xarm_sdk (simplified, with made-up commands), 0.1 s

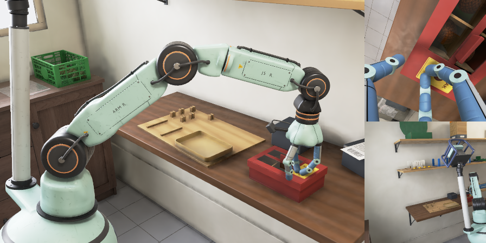R 442 -405 81, -8 2 -100, 100 -2 -8, 26, tips 0 -45 147, 8 4 146, -8 4 146. Base. Camera -412 -925 675, 59 70 -41, 75 -66 -5
arm.set_servo_cartesian([442.1, -404.9, 81.4, -175.5, -1.0, 89.0])
arm.set_gripper_position(154)
arm.move_thumb(0.0, -44.9, 146.8)
arm.move_index(7.7, 4.4, 145.7)
arm.move_middle(-7.6, 4.4, 145.6)
base.move(0.0, 0.0, 0.0)

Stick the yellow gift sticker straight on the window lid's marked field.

arm.set_servo_cartesian([447.0, -405.0, 85.4, -175.4, -1.0, 89.0])
arm.set_gripper_position(167)
arm.move_thumb(0.0, -45.4, 146.9)
arm.move_index(8.5, 4.6, 146.2)
arm.move_middle(-7.6, 4.4, 146.6)
